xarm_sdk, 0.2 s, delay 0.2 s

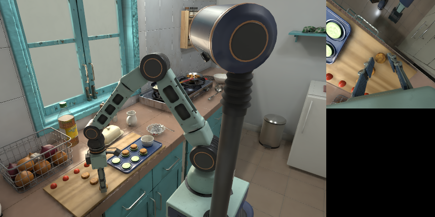R 428 181 43, 0 0 -100, -80 60 0, 49. Base. Camera -209 618 750, 52 -74 -42, -82 -58 0
arm.set_servo_cartesian([428.3, 181.3, 43.1, 179.8, -0.2, -126.9])
arm.set_gripper_position(299)
base.move(0.0, 0.0, 0.0)

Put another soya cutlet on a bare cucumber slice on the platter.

arm.set_servo_cartesian([428.1, 182.3, 39.8, 179.9, -0.2, -126.8])
arm.set_gripper_position(231)
base.move(0.0, -0.1, 0.0)
